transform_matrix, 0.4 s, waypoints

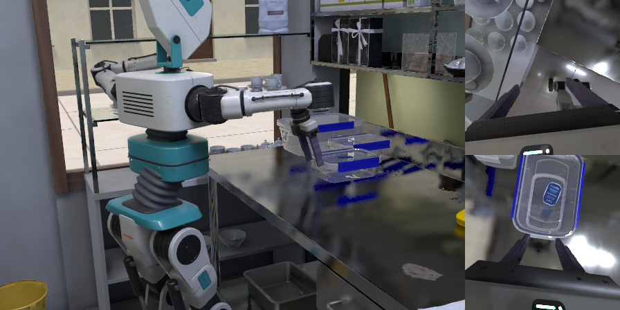R 520 -258 81, 30 -12 -95, -38 -93 0, 70. L 339 329 194, -1 1 -100, 18 -98 -1, 125. Camera -991 -1388 592, 67 70 -25, 71 -70 -3
right matrix: 0.876 -0.379 0.299 0.520 -0.358 -0.926 -0.122 -0.258 0.322 0.000 -0.947 0.081; gripper: 0.070
left matrix: 0.984 0.176 -0.007 0.339 0.176 -0.984 0.005 0.329 -0.006 -0.007 -1.000 0.194; gripper: 0.125

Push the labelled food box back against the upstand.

right matrix: 0.848 -0.378 0.371 0.596 -0.347 -0.926 -0.150 -0.288 0.400 -0.001 -0.916 0.081
left matrix: 0.984 0.175 -0.008 0.339 0.175 -0.984 0.005 0.329 -0.007 -0.006 -1.000 0.194
